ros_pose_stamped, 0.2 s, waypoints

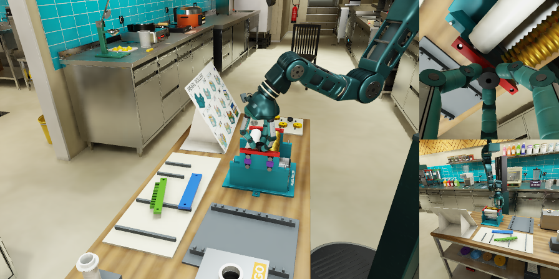R 147 475 169, -2 1 -100, -43 -90 -1, 22, tips 0 -19 152, 16 9 152, -18 10 151. Base. Camera -515 922 603, 81 -35 -47, -41 -91 -3
pose: {position: {x: 0.1469, y: 0.4753, z: 0.1687}, orientation: {x: -0.976, y: 0.219, z: 0.009, w: 0.006}}
gripper: {position: 0.0217}
thumb: {thumb_x: 0.0000, thumb_y: -0.0186, thumb_z: 0.1519}
index: {index_x: 0.0158, index_y: 0.0091, index_z: 0.1521}
middle: {middle_x: -0.0178, middle_y: 0.0103, middle_z: 0.1515}
base: {forward: 0.0000, left: 0.0000, turn_left: 0.000}

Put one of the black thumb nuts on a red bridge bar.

pose: {position: {x: 0.1469, y: 0.4755, z: 0.1666}, orientation: {x: -0.976, y: 0.219, z: 0.009, w: 0.006}}
gripper: {position: 0.0068}
thumb: {thumb_x: 0.0000, thumb_y: -0.0085, thumb_z: 0.1472}
index: {index_x: 0.0021, index_y: 0.0016, index_z: 0.1447}
middle: {middle_x: -0.0068, middle_y: 0.0023, middle_z: 0.1455}
